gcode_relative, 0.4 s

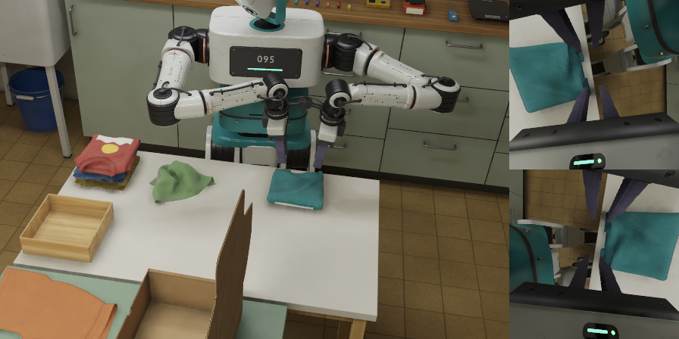R 231 64 54, -16 14 -98, 98 -12 -18, 25. L 246 169 54, -19 -10 -98, -97 15 17, 25. Base. Camera 1850 -19 1184, -81 0 -59, -2 100 3

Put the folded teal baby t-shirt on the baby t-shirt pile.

T1 G91 G1 X1.9 Y-0.1 Z2.9 A0.0 B0.0 C0.0 S28.7
T2 G91 G1 X2.0 Y-0.1 Z3.0 A0.2 B0.2 C0.0 S28.4
